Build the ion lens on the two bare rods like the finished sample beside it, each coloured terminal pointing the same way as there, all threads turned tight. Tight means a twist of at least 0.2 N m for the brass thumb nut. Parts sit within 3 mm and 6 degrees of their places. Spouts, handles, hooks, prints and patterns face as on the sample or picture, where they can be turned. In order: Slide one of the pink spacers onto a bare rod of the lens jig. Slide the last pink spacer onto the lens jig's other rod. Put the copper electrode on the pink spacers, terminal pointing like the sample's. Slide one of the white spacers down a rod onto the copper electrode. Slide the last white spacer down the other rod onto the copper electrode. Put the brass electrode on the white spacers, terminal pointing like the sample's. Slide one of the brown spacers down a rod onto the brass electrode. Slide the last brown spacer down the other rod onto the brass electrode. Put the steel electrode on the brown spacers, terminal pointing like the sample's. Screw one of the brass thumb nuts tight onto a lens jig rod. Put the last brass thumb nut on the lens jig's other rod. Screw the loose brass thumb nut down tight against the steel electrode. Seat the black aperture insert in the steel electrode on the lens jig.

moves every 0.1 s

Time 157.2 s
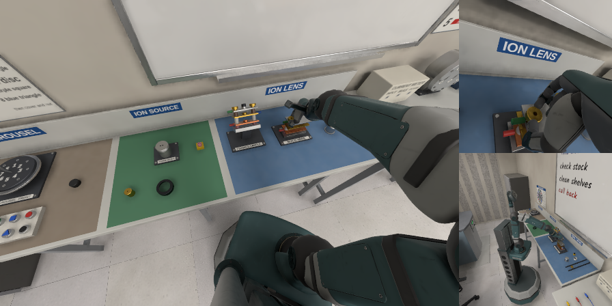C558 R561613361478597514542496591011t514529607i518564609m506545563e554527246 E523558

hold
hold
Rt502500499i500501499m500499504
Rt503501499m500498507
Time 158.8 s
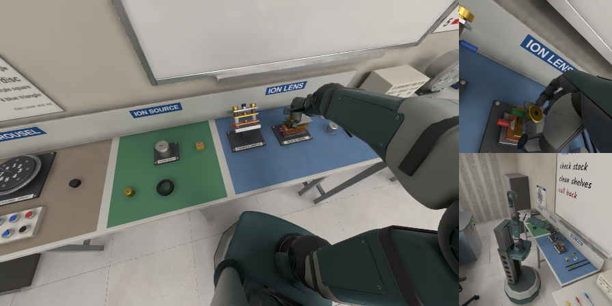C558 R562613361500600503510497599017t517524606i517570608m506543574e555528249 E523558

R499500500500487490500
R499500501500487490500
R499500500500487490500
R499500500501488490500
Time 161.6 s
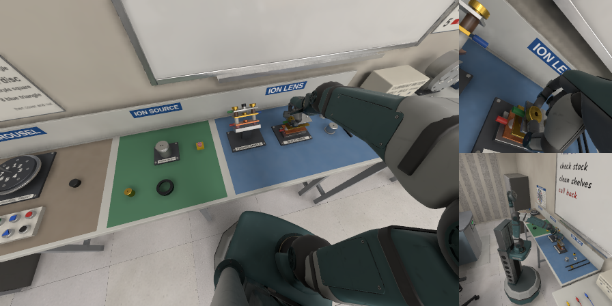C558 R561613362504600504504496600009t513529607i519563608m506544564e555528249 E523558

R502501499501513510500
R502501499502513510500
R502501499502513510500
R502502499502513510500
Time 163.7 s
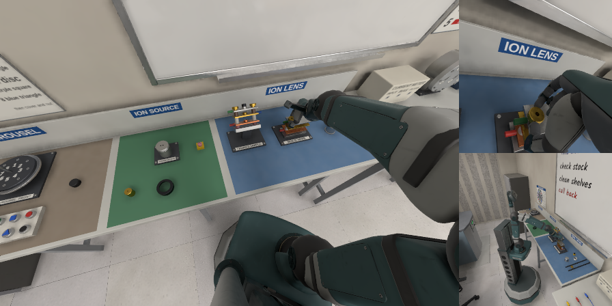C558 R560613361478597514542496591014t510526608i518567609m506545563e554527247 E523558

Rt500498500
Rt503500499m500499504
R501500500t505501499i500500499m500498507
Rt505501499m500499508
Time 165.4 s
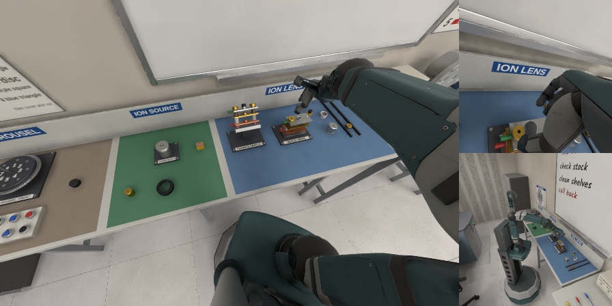C558 R561595361478597514542496591018t517524606i517571608m506544574e554528240 E523558

hold
hold
hold
B500500496
B500500488
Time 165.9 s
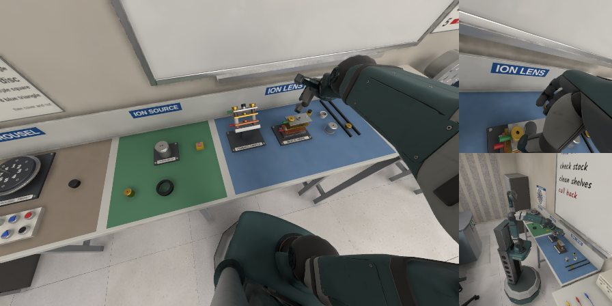C558 R561593361478597514542496591018t517524606i517571608m506544574e554528240 E523558

B500500478
R501500500 B500500468
B500500460
R501500500 B500500452
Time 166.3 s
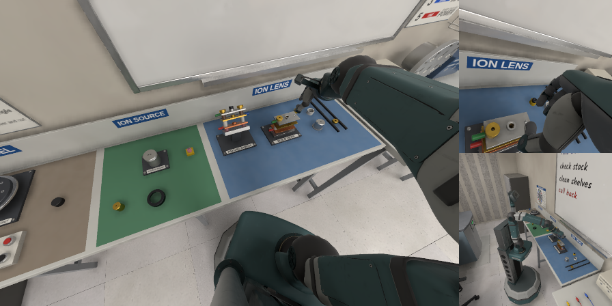C558 R561593361478597514542496591018t517524606i517571608m506544574e553528240 E523558

R501500500500501500500 B500500444
B500500437
B500500432
R500500500500500500500 B500500427
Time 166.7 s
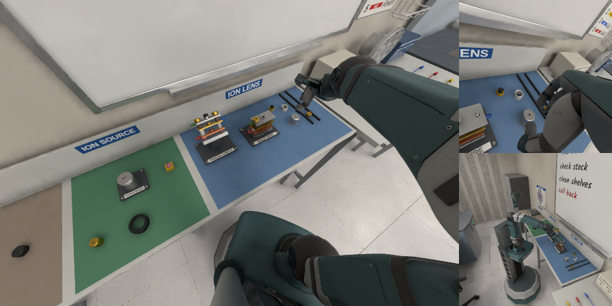C558 R561593361478597514542496590018t517524606i517571608m506544574e553528240 E523558

B500500423
B500500420
B500500418
R501500499 B500500416
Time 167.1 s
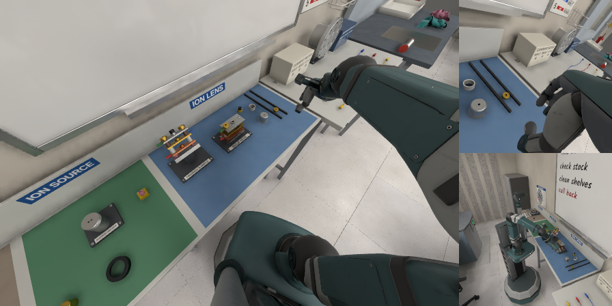C558 R561593361478597514542496590018t517524606i517571608m506544574e554528240 E523558

B500500417
B500500418
B500500421
B500500424
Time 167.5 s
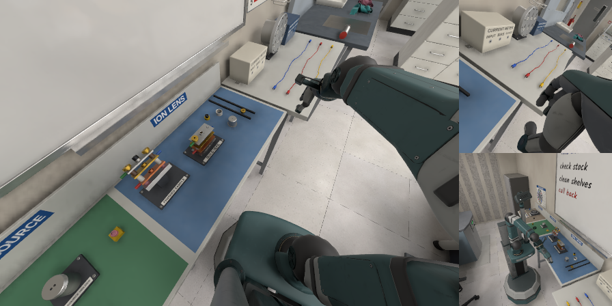C558 R562593361478597514542496590018t517524606i517571608m506544574e553528240 E523558

B500500429
R500500500 B500500434
B500500441
B500500449
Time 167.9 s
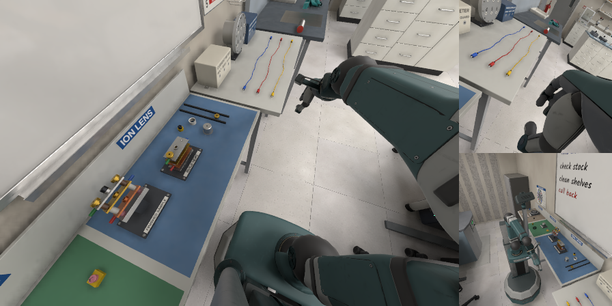C558 R561593361478597514542496590018t517524606i517571608m506544574e553528240 E523558

R500500500 B500500456
B500500464
B500500473
R500500500 B500500483
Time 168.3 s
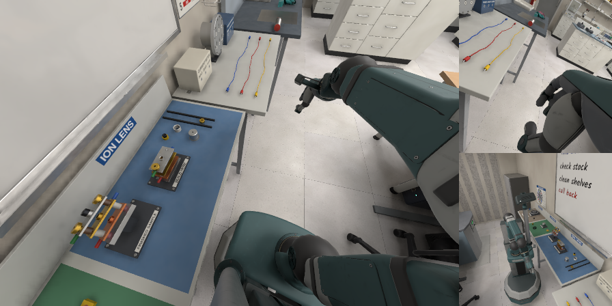C558 R561593361478596514542496591018t517524606i517571608m506544574e553528240 E523558

R499500500 B500500492
B504500498
B513500501
B525500501
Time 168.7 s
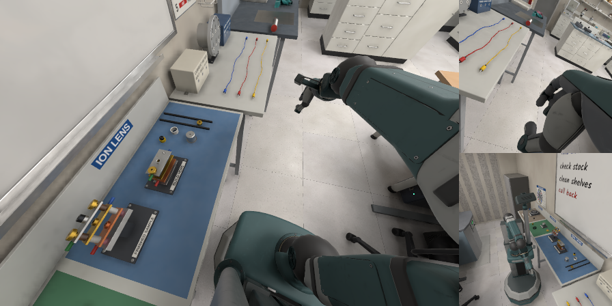C558 R561593361478596515542496591018t517524606i517571608m506544574e554528240 E523558

B536500500
B545500500
R500500501 B553500500
B560500500
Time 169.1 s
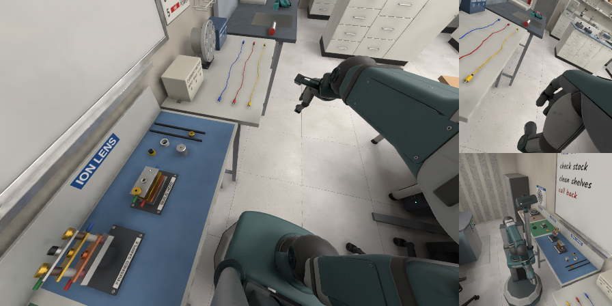C558 R561593361478596514542496591018t517524606i517571608m506544574e553528237 E523558

B564500499
B567500499
B568500499
B566500499
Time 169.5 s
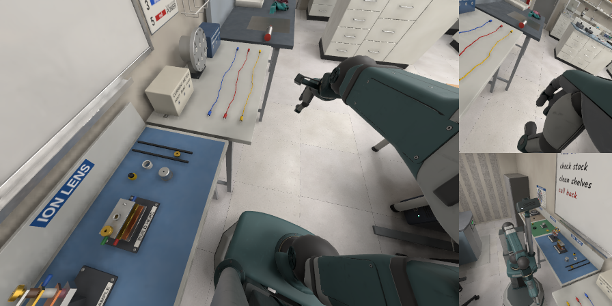C558 R561593361478596514542496591018t517524606i517571608m506544574e554528240 E523558

B563500500
B558500500
B552500500
B544500499
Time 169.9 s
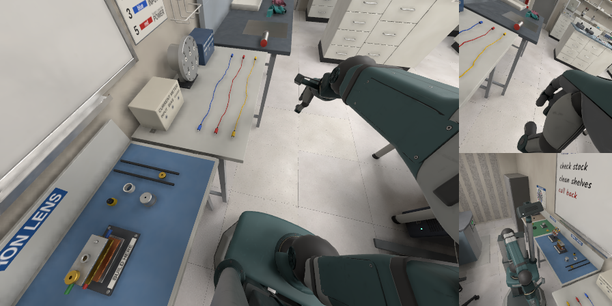C558 R561594361478596514542496591018t517524606i517571608m506544574e553528237 E523558

B534500500
B523500500
B511500500
B503500502
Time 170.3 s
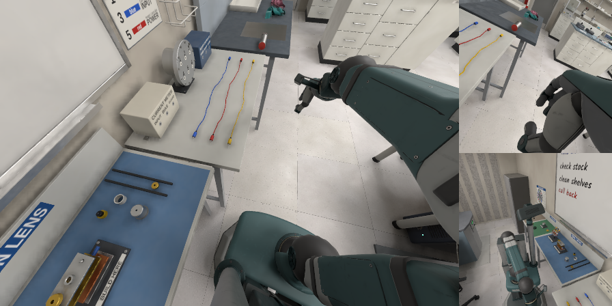C558 R561594361478596514542497591018t517524606i517571608m506544574e554528240 E523558

B500500509
B500500520
B500500530
R499500500 B500500539
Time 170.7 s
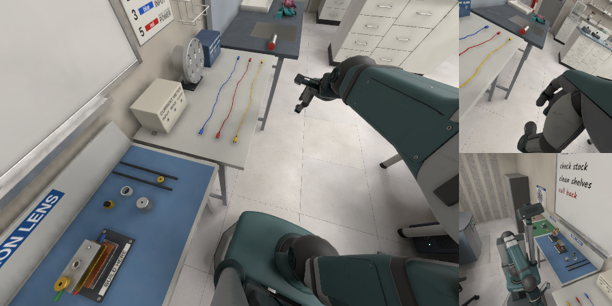C558 R561593361478596514542496591018t517524606i517571608m506544574e554528240 E523558

B500500547
B500500555
B500500562
B500500568
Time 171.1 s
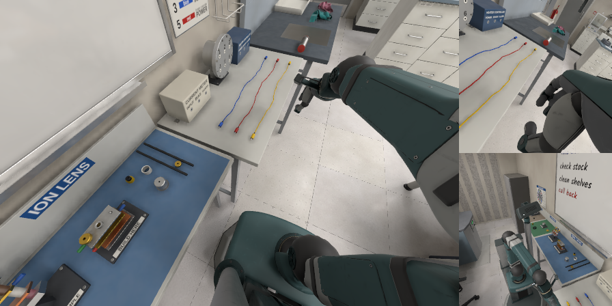C558 R561593361478596514542496591018t517524606i517571608m506544574e554528240 E523558

R499500500 B500500573
R499500500500499500500 B500500577
B500500581
R500500500500500500500 B500500583
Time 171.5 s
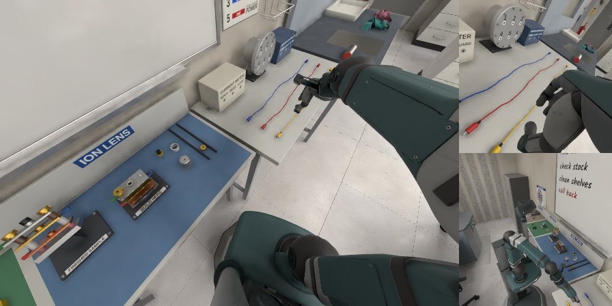C558 R561593361478597514542496591018t517524606i517571608m506544574e554528240 E523558

B500500583
B500500582
B500500581
B500500579
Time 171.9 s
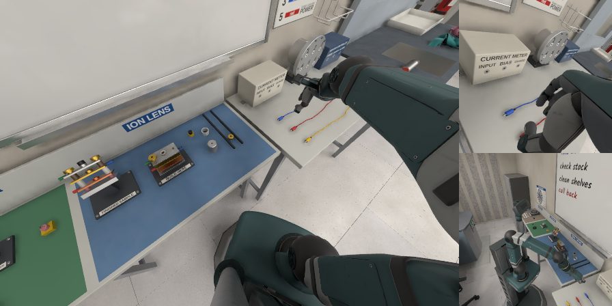C558 R561593361478597514542496591018t517524606i517571608m506544574e554528240 E523558

B500500574
B500500568
B500500562
B500500556
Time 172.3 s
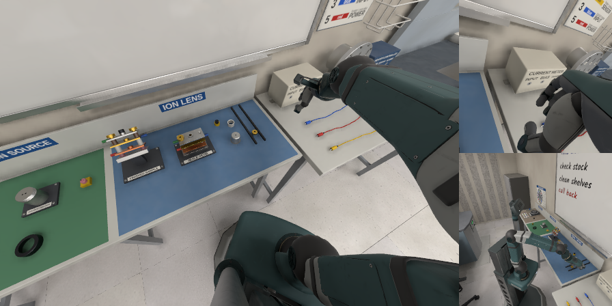C558 R561593361478597514542496591018t517524606i517571608m506544574e554528240 E523558

B500500548
R501500500 B500500539
B500500530
B500500521
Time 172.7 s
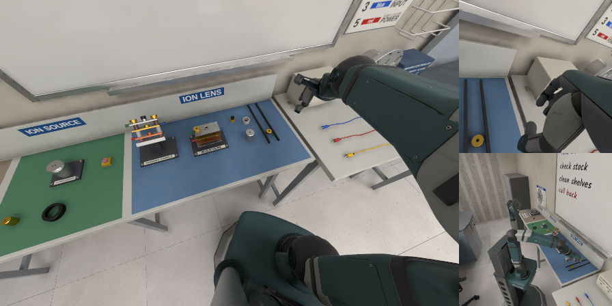C558 R561593361478597514542496591018t517524606i517571608m506544574e554528240 E523558

B500500511
R501499500
hold
R500500500
hold
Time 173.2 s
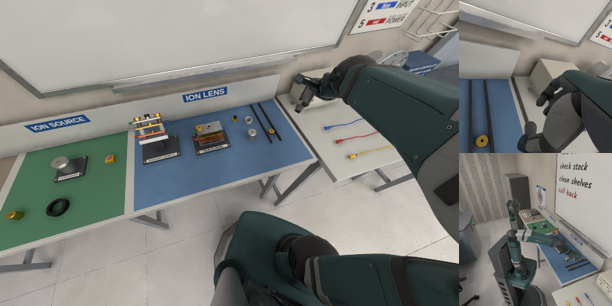C558 R561593361478597514542496591018t517524606i517571608m506544574e554528240 E523558

hold
hold
R499502500500498499500t498489504i498511505
R497505501500496497500t498487508i499513508
R496508501499494496500t498489506i499511506
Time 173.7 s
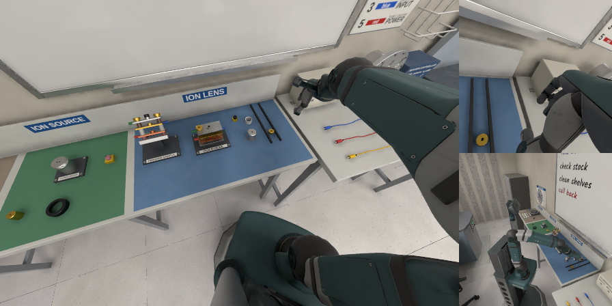C558 R560595361480597513538495592034t515514612i515581614m506544574e554528240 E523558

R495510502499493495500
R493513502499491494500t500498502
R492515503499489492500
R490518503499486491500
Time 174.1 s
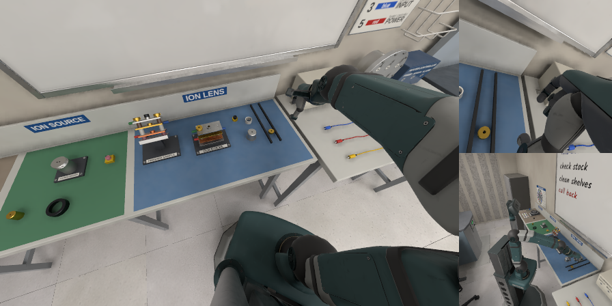C558 R558601362489599509524493597039t515510615i515584615m506544574e554528243 E523558

R489520503498485490500
R489521503498485490500
R488521504499484490500
R488521504500484490500
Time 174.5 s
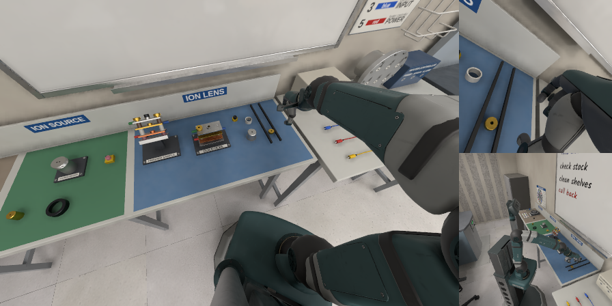C558 R554609363500600507503493600039t515510615i515584615m506544574e554528248 E523558

R488522503499484490500
R489521503499484490500
R489520503500485490500
R490518502500487491500
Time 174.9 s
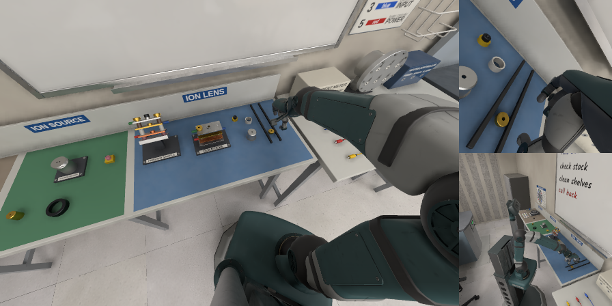C558 R550619365516598508476496597039t515510615i515584615m506544574e554528254 E523558

R491516502500489493500
R493513502500493496500
R494511501500497498500
R496508501500499500500
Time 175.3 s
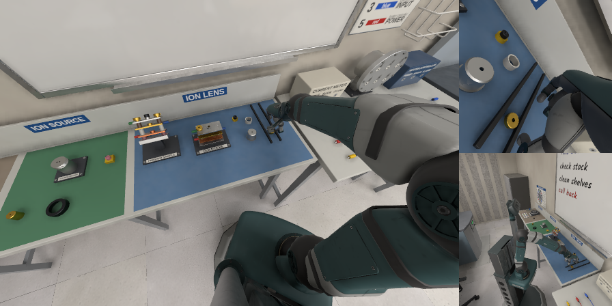C558 R547624365520597510467497594039t515510615i515584615m506544574e554528258 E523558

R497506501
R499503500500500500500
hold
hold
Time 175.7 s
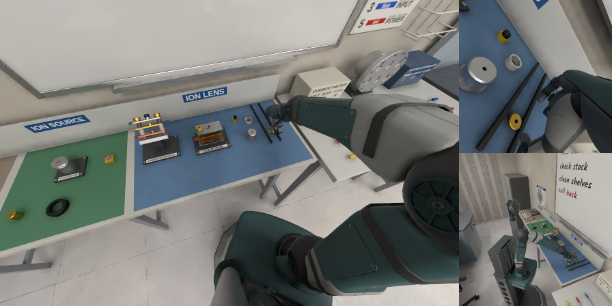C558 R547625366520597510467497594039t515510615i515584615m506544574e554529259 E523558

R500505499t501505493i501495493
R501510497
R502515497t501504493i501495494
R502517497t500503497i500496498
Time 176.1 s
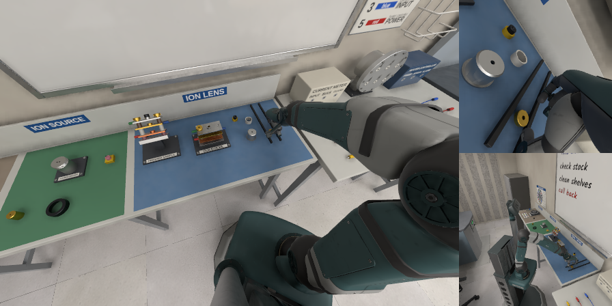C558 R547630365520597510467497594030t516516607i516578608m506544574e553529260 E523558

R501517498t501504498i500496499
R500514499t500505499i500495500
R500510500t501505500i501495500
R500506500i501495500
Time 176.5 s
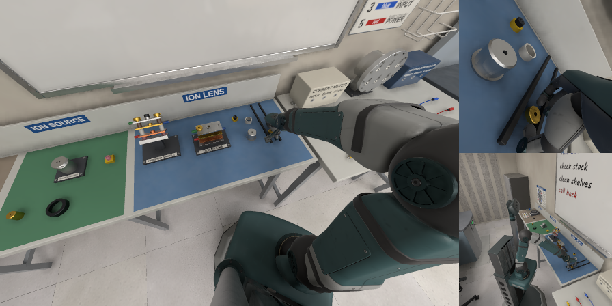C558 R547635364520597510467497594022t516521607i517572608m506544574e553529263 E523558

Rt501503500i501495500
Ri500495500
Ri500495500
Rt500503500i500495500
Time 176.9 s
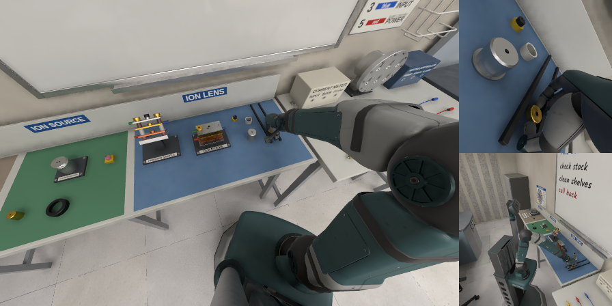C558 R547636364520597510467497594017t517523606i517566608m506544574e553530264 E523558

Rt500504500i501495500
Rt500504500i500495500
Rt501504500i501495500
Rt501504498i501496497m500500499
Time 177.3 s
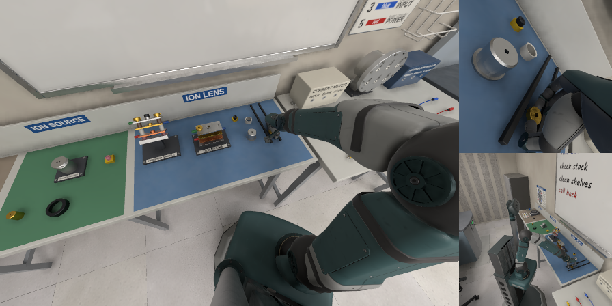C558 R547636364520597510467497594012t517526607i518562608m506544574e553530264 E523558

Rt501509496i502491495m500500497
Rt501513494i503487492
Ri502487493m500500497
Rt501514493i502485492m500500497
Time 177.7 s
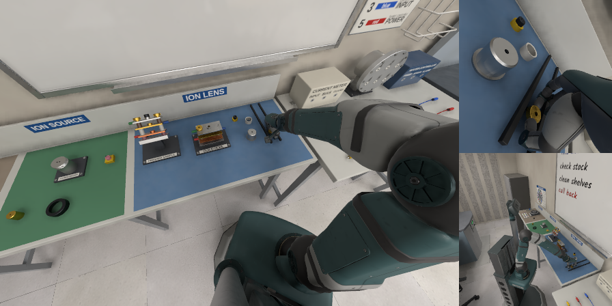C558 R547636364520597510467497594010t518528607i518563608m506544570e553530264 E523558

Rm500500497
R500496500t500514493m500500497
R498490500
R491481498500498500500i502484492m500500497
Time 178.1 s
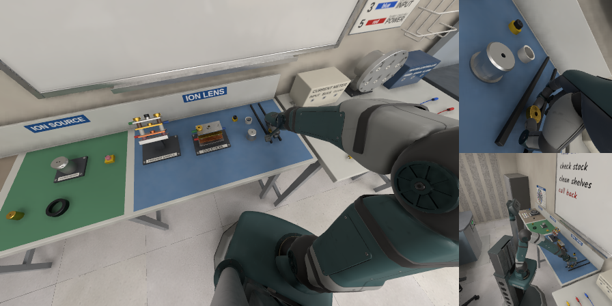C558 R547633364520597510467497594010t518529607i519563608m506544567e553529263 E523558

R482474497500496500500
R470471495500493500500m500500497
R460471494500490500500
R453474492500489500500
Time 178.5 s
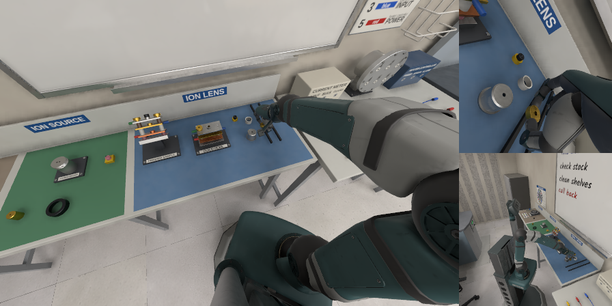C558 R534621362519597512456497590009t517529607i522562609m506544564e553528255 E523558

R451477492500488500500t502513493m500501499
R449479492500488500500
R448480491500488501500
R447481491500488501500
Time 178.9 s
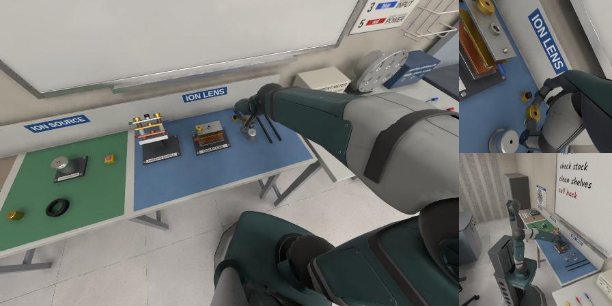C558 R513612358517597516441497581010t518529607i522563609m506545563e552528251 E523558

R447482491500488501500
R448485491499489501500
R452488491499490501500
R462495493500492500500
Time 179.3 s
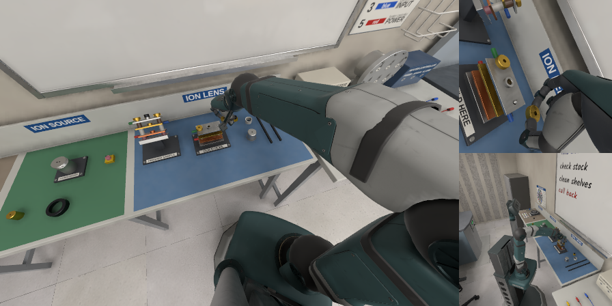C558 R496606355514597517431498572010t518529607i522563609m506545563e550528253 E523558

R474500495500494500500
R486502497
hold
R498500499500500501500t503513493i499484491
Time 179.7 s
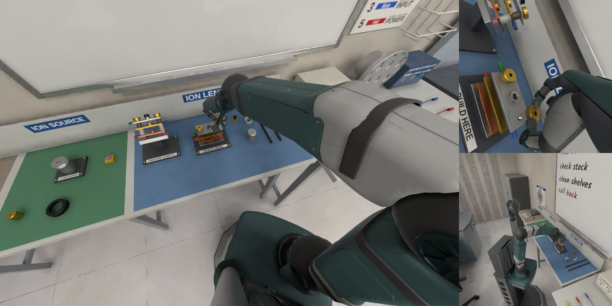C558 R489607353514597518427498568010t518529607i522563609m506545563e549528255 E523558

hold
hold
R500502501
R501504502
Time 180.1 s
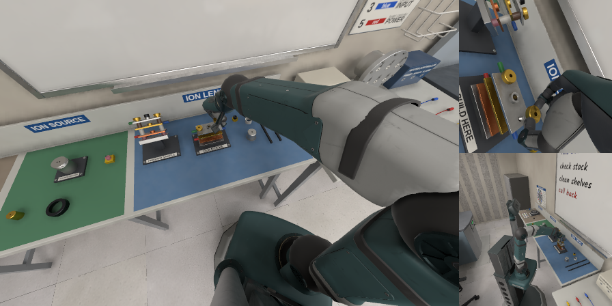C558 R489607353513597518427497568010t520529608i518563609m506545563e549528255 E523558

R502505502
R501504501500500500500
R501504501
R501505500
